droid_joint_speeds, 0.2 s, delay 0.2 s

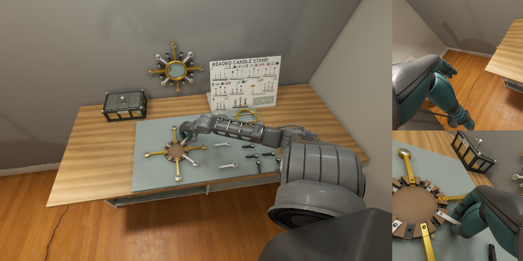R joints -22 46 8 95 35 -41 20, 433 -532 30, 2 0 -100, 96 -26 2, 8, tips 15 34 124, 24 58 126, 6 58 126, -10 43 56. L joints 77 37 -58 111 53 -100 60, 548 119 442, 0 0 -100, -100 0 0, 96, tips 15 12 123, 21 -106 124, 4 -106 125, -13 -107 122. Torso joints 540. Base. Head -68 54. Camera 188 -68 815, 22 -55 -81, -93 -38 0

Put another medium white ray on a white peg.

[0.00, 0.00, 0.00, 0.00, 0.00, 0.00, 0.00, 0.79, 0.000, -0.015, 0.002, 0.000, 0.000, 0.000, 0.000, 0.000, 0.000, 0.000, 0.000, 0.000, 0.00, 0.00, 0.00, 0.00, 0.00, 0.00, 0.00, 0.00, 0.000, 0.000, 0.000, 0.000, 0.000, 0.000, 0.000, 0.000, 0.000, 0.000, 0.000, 0.000, 0.000, 0.000, 0.000, 0.00, 0.00, 0.00]
